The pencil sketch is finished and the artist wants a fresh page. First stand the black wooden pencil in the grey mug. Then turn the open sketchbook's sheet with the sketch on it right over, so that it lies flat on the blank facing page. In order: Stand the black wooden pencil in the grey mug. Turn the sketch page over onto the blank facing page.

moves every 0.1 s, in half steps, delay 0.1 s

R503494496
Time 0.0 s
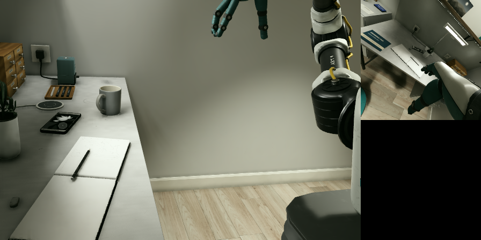C523 R536514438500600500403500478096t515488623i521606624m504606625r487607622l472604602e610517479

Rm500498500
Ri498500500m500481499r500489501l500498501
R501496496i496500500m500456485r500458494l502476507
Ri495500500m502445462r502436467l506446496
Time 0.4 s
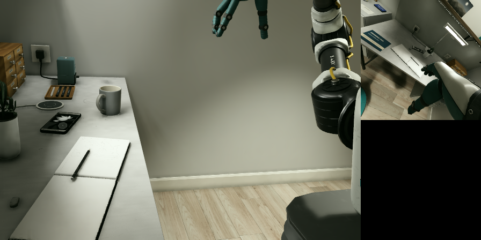C523 R536514438500600500403500478092t515488623i519606624m504585623r487591622l472598605e610517479

Rm502458456r503449447l507439468
Ri498500500m502482468r502476456l505460455
Rl501489465
Rm500499494l500501483
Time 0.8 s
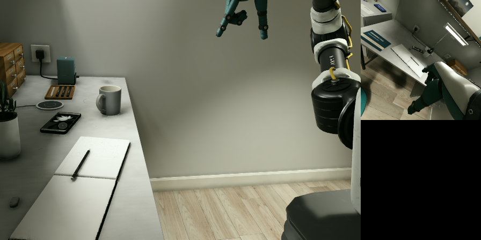C523 R536514438500600500403500478072t515488623i516605624m506544579r490539571l479538567e610517479

Rt500501500i500499500m500500496r500501495
R484500496t500511501i500489501l501500496
R458506496500502500500t500514501i500488501
R434516497t500514499i499485495
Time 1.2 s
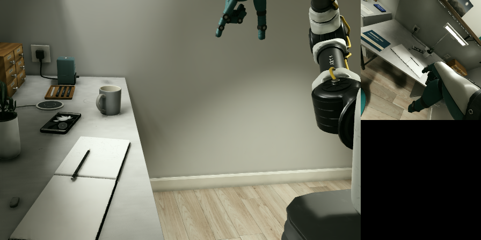C523 R533515438500600500402500478058t515497624i516596625m506544575r490540566l479539560e606518481

R422522497500504500500t500511493i500486488
R416528494500504500500t500513485i500486483
R414532492502506500500t500511485i501490488
R412538492502506502500t501511489i501490494
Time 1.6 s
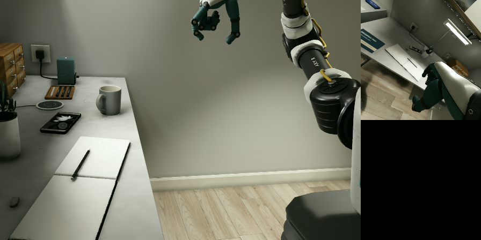C523 R514523438501600500402501482030t516515610i516576608m506544575r490540566l479539559e589522484

R412544494t501512495i501490499e376578507
R410550493500504502500t501511498i500496499e387578498
R414554496500506500500t501507498i501497498m500500498r500500499l500500499e424554493
R421554499502506500500t501500500i501495500m500499500r501500500l500500501e454538494
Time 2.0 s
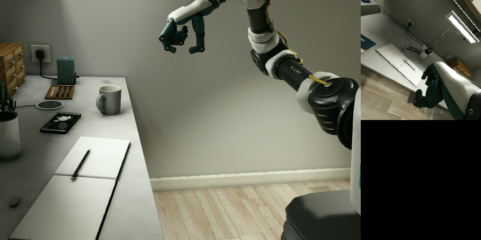C523 R496535437501600499401501485015t517527606i517569607m506544574r490540566l479539559e568535484

R425558503502506502500t501504500i501496501r500500501l500500501e488498496
R426558508502506502500t500500501i500496501m500500501r500500501e516464500
R428558510502506502500t500503500
R430556512502506502500t500502500i500498500
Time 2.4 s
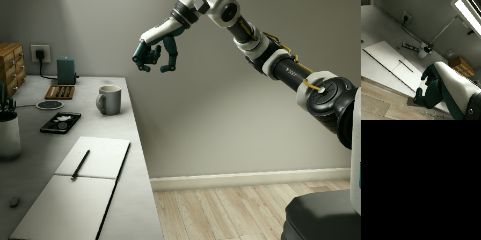C523 R483546439501600500401501488012t517528607i518565608m506543574r490540567l479539560e569530484

R432558512502506502500t500505498i501494498m500500499r500500498l500500499
R434560513500506502500t501511495i502488494m500500497r500500497l501500497
R436560513500506502500t500502499i500497499m500500499r500500499l500500499
R436562511500506502500t500497502i499504502m500500501r500500501l500500501
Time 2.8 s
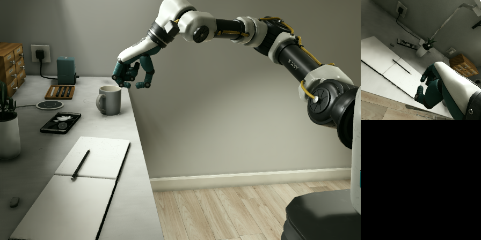C523 R469560442501600500400501492000t518536604i519556604m506543572r490540564l479539558e567516479

R438560507501506504500
R443562502501506504500
R446560498500504502500t500499500
R448558495500504502500i500501500
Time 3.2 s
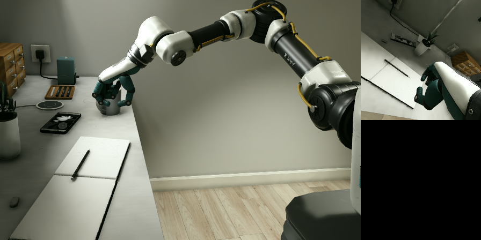C523 R456575443501600500400501496008t517530606i518563608m506543574r490540566l478539560e557506471

R451556489500506502500
R456554484
R458550480500504502500
R465546479
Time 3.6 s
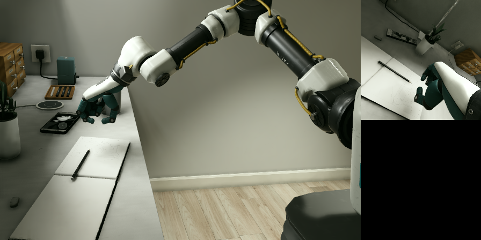C523 R447587440501600500400501500008t517530606i518564608m506543574r490540566l478539560e544502460

R469542477500504502500
R480528483
R492512489
hold
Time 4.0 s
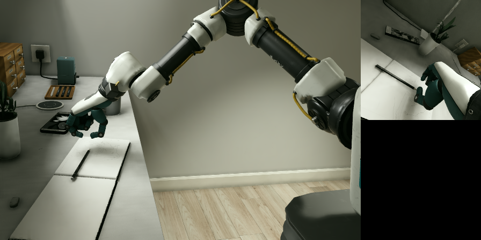C523 R443592438500600500400500501008t517530606i518564608m506543574r490540566l478539560e537502454

hold
hold
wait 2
R504494499
hold
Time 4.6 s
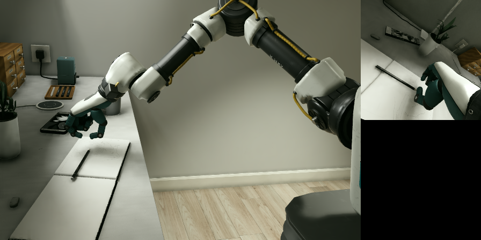C523 R443592438500600500400500501008t517530606i518564608m506543574r490540566l478539560e537502455

R504494499
hold
hold
R504504499
R505512497
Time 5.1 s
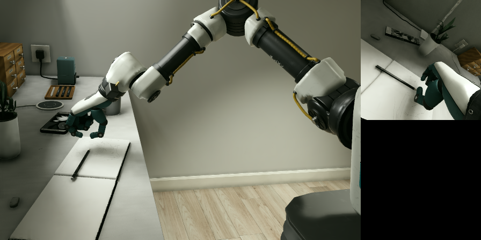C523 R443592438500600500400500501008t517530606i518564608m506543574r490540566l478539560e537503455

R505524497
R502530498
R502534498
R502532498
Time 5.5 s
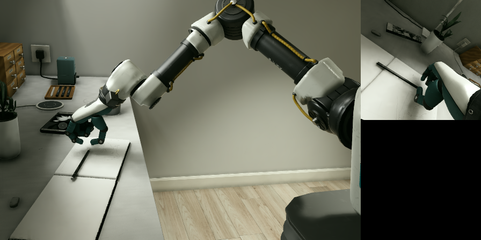C523 R443598438500600500400500501008t517530606i518564608m506543574r490540566l478539560e535506455

R504526499
R504520499
R502512498
R502508498
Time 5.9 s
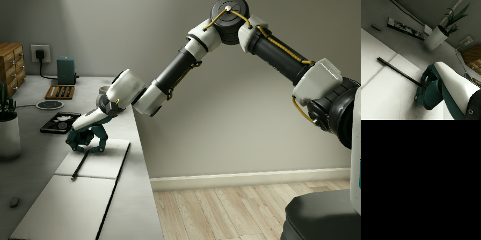C523 R443604437500600500400500501008t517530606i518564608m506543574r490540566l478539560e533509456

hold
hold
Rt500505500i500496501
hold
Ri500496500
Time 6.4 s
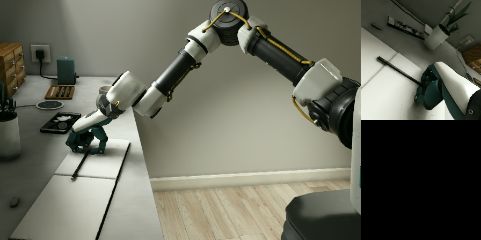C523 R443604437500600500400500501004t517534606i518561608m506543574r490540566l478539560e533509456

Ri501495500
Rt500501500
Rt500501500i500496500
Rt500497500i500496501
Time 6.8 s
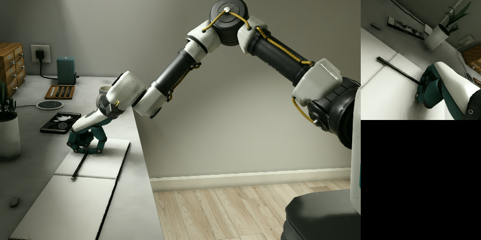C523 R443604438500600500400500501000t517536606i519557607m506543574r490540566l478539560e533509456

Rt500496500i500496501
Ri500496500
Rt501500500i500500499
Rt500504499i500499499m500500499r500500499l501500499
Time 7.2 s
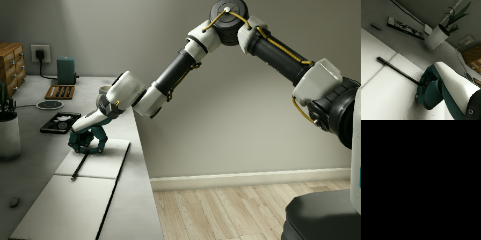C523 R443604437500600500400500501001t518532606i519554607m506543574r490540566l478539560e533509456

Rt500505499i500498499m500500497r500500497l501500497
Rt500504499
Ri500497499m500500497r500500497l501500497
Rm500500497r500500497l500500498
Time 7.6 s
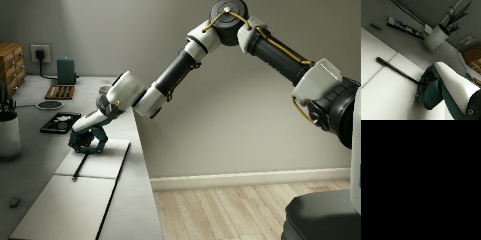C523 R443604437500600500400500501000t518535606i519554607m506543571r490540563l479539557e533509456

Rt501503499m500500497l500500498
Rm500500497r500500497l500500498
Rm500500497l500501498
R502494498
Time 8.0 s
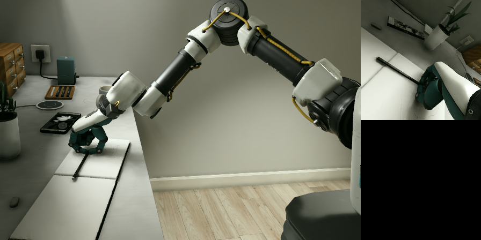C523 R443604438500600500400500501000t518535606i519554607m506543567r490540559l479540554e533509456

R502490498m500501498r500501498l500501498
R502482498
R504476499
R504468499t500503499i501496499m500500499r499502499l500501500
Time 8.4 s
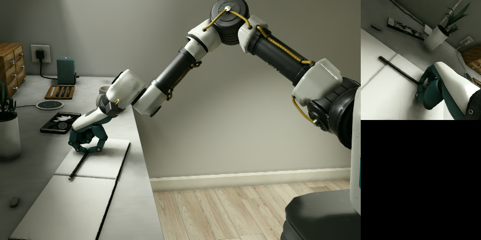C523 R443601437500600500400500501000t518536606i519553607m506544565r490541558l478541552e534508456

R504462501
R501454504504500501500
R501450508510500499500
R503452510514500500500
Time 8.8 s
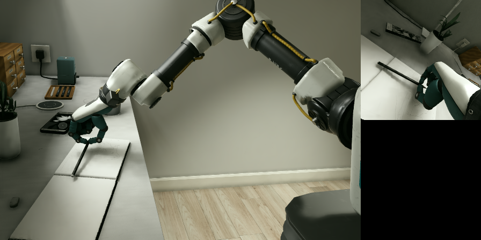C523 R443593439500600504400500501000t518536606i519553608m506544564r490542557l478541552e536504455

R503458510516500500500
R503472508512500500500
R501486504t500504498i500496497
R502494500
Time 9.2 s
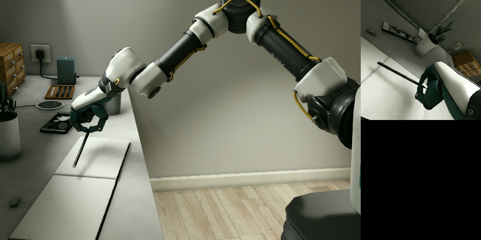C523 R443588441500599510400500501000t518536606i519553608m506544564r490542557l478541552e538500454

hold
hold
R506490515501500504500
R507484535501500510500
R510478558500500516500
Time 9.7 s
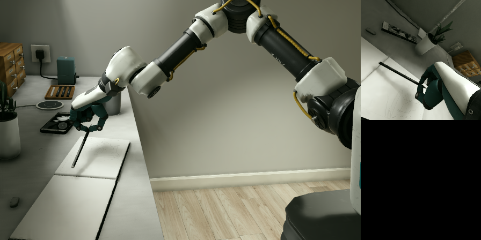C523 R443587444497599511400497501000t518536606i519553608m506544564r490542557l478541552e540502458

R510474570501498518500
R510464586505498521500
R509456596509498521500
R508450602513500520500
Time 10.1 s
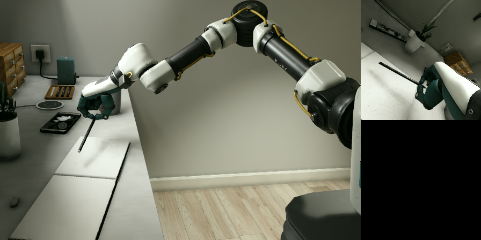C523 R444581461483598513401483499000t518536606i519553608m506544564r490542557l478541552e554517475

R506444602516500518500
R504438602522500513500
R502434597527500510500
R503432595532502505500
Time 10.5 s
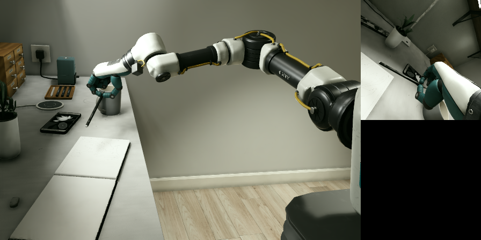C523 R444571480474594524403474497000t518536606i519553608m506544564r490542557l478541552e561531482

R505430596536504503500
R505432596540504502500
R507438596540504502500
R509446596542504502500
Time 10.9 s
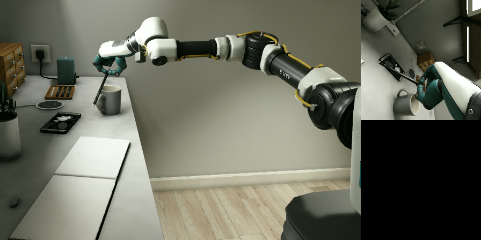C523 R444558500473584547404474492000t518536606i519553608m506544564r490542557l478541552e561528481

R511452596542504502500
R509460592542504502500
R510466588542504502500t500503499i501495497
R508474574538502501500
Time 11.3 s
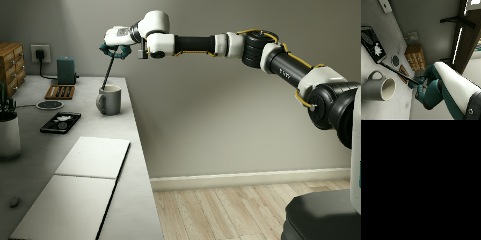C523 R445548523474564572404476487000t518536606i519553608m506544564r490542557l478541552e561528481

R507480562532502501500
R505484547526502502500
R505488537520502501500
R505492519512500502500
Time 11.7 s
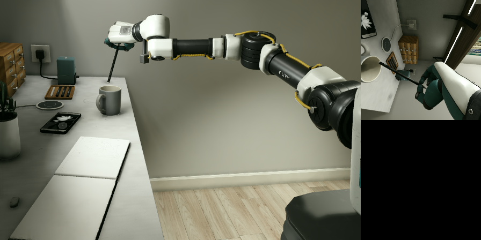C523 R445545534475551583404478484000t518535606i519553608m506544564r490542557l478541552e560529481

R505494505506500501500
hold
hold
hold
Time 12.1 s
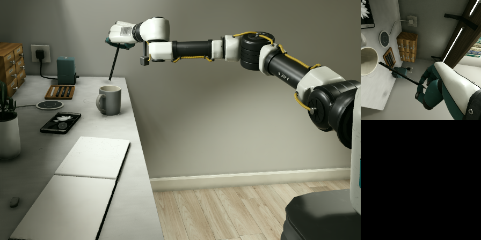C523 R445544536475547585404479483000t518535606i519553608m506544564r490542557l478541552e560530481

hold
hold
R507494497
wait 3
R504510499498500500500
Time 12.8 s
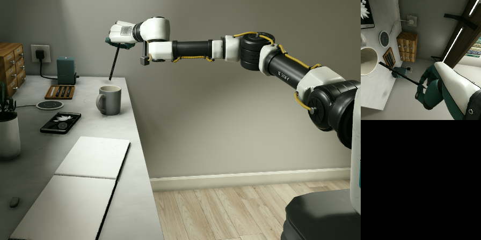C523 R446544536475547584404479483000t518535606i519553608m506544564r490542557l478541552e560530481

R502524498498500498500
R500544498499500496500
R498554498499500494500
R496562497497500492500
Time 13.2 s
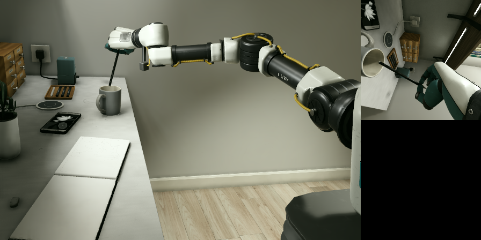C523 R445555536477549584403482484000t518535606i519553608m506544564r490542557l478541552e559531481

R495564495497500492500
R497562495497500493500
R499562496497498493500
R498550498
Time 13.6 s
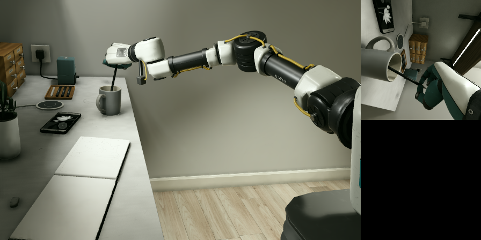C523 R443567536479552583402486484000t518535606i519553608m506544564r490542557l478541552e554530479

R501538496498500498500
R503524496498500498500
R503512496
hold
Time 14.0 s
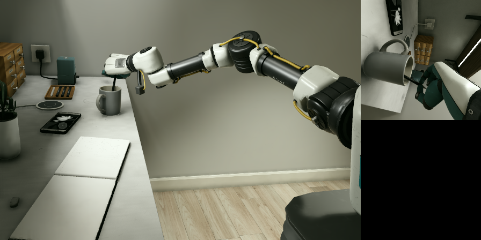C523 R442574535480553582402488483000t518535606i519553608m506544564r490542557l478541552e551530477

R505498497
hold
hold
hold
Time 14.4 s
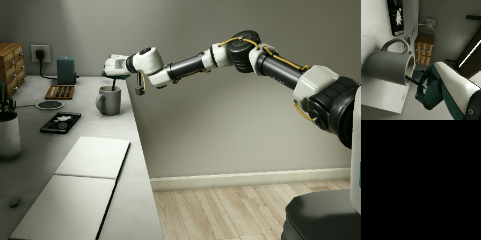C523 R442574535480553582402488483000t518535606i519552608m506544564r490542557l478541552e551530477

Rt500503500i501496498
Rt501499506i499503507m500500501
Rt500485515i496522517m500500502r500499502
Rt497465517i496544517m500500504l500500502
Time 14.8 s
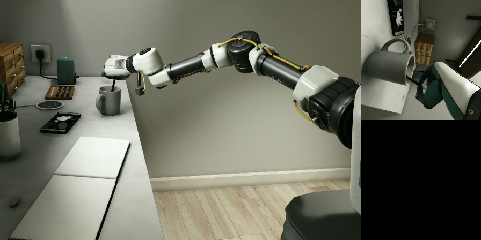C523 R442574535480553582402488483004t518532613i518558617m506544565r490542558l478541552e551531477

Rt499460511i498544508m500500506r500498506l501498505
Rt500471503i500531498m500500506r500499504l500499503
Rt499485499m500500506l500499502
Rt498492498r500500502l500500502
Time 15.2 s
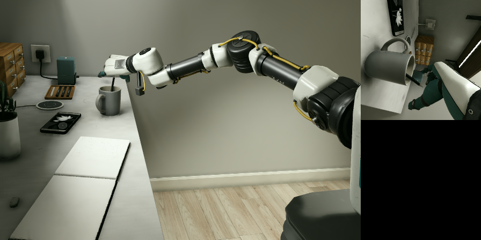C523 R442574535480553582402488483069t516491624i515605624m506544573r490540563l478540556e551530477

hold
Rr500500502
Rt500499500r500500502l501500501
hold
hold
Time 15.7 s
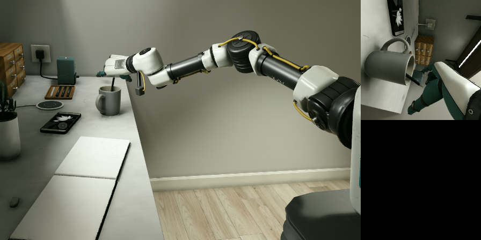C523 R442574535480553582402488483072t515487623i515606623m506544574r490540566l479539559e551530477

Rl500499501
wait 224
R510492487495504505500t500509501i500488502
R513490478489510508500t500514502i500481502
R517488466482514512500t500515501
R518488460478516511500i500495500
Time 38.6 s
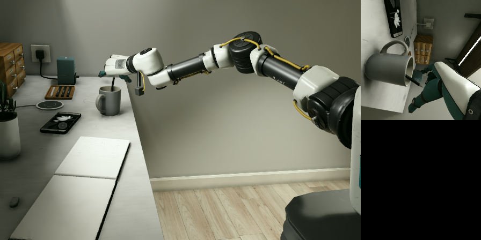C523 R443574533481556580402484488056t515497624i515591625m506544574r490540566l478539560e554531479

R521490454474518512500i500496500
R523490451472518512500t500503498
R524492445470518512500t499500500i500494500
R524492443468518510500t500513500i501484499m500500498r500500498l500501498
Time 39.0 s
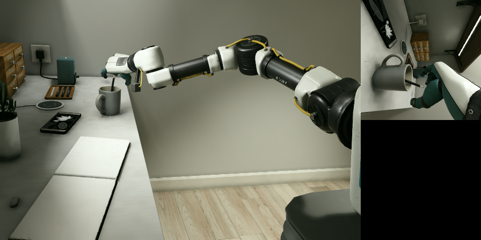C523 R447573523484569571403474504044t515505624i515585625m506544574r490540566l478539560e559535481

R525496441466518509500t500505500i500496500m500499500r501500500l501500500
R525498441464516509500t501516499i501489499m500500498r500500498l501500498
R525502441465516507500t500497500i499509500m500500501r500500501l500500501
R525504441463518505500l500500501
